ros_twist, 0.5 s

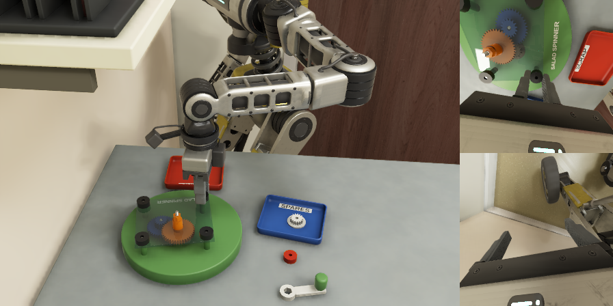R 42 -271 459, 0 0 -100, 0 100 0, 110. L 375 462 919, 0 0 -100, -57 -82 0, 24. Base. Camera 660 1136 1532, -37 -73 -58, -89 45 0

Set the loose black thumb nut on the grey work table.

right_twist: {linear: {x: 0.000, y: 0.000, z: 0.000}, angular: {x: 0.00, y: 0.00, z: 0.00}}
right_gripper: {position: 0.110}
left_twist: {linear: {x: 0.000, y: 0.000, z: 0.000}, angular: {x: 0.00, y: 0.00, z: -0.85}}
left_gripper: {position: 0.039}
cmd_vel: {linear: {x: 0.000, y: 0.000}, angular: {z: 0.000}}
